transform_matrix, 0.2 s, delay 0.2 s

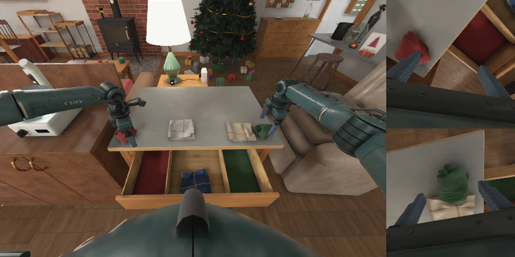R 624 -366 835, 6 0 -100, -100 -6 -6, 99. L 527 268 865, 5 2 -100, -89 -45 -5, 110. Base. Head 0 45. Camera 110 0 1319, 71 0 -71, 0 -100 0
right matrix: 0.060 -0.996 0.064 0.624 -0.998 -0.061 -0.004 -0.366 0.007 -0.063 -0.998 0.835; gripper: 0.099
left matrix: 0.450 -0.892 0.045 0.527 -0.893 -0.449 0.023 0.268 0.000 -0.051 -0.999 0.865; gripper: 0.110
base: 0.000 0.000 0.000
head: -0.001 0.786

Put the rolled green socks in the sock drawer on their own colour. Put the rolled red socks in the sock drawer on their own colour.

right matrix: 0.063 -0.996 0.065 0.626 -0.998 -0.063 -0.006 -0.366 0.010 -0.064 -0.998 0.802
left matrix: 0.545 -0.837 0.041 0.563 -0.838 -0.544 0.031 0.319 -0.004 -0.051 -0.999 0.869
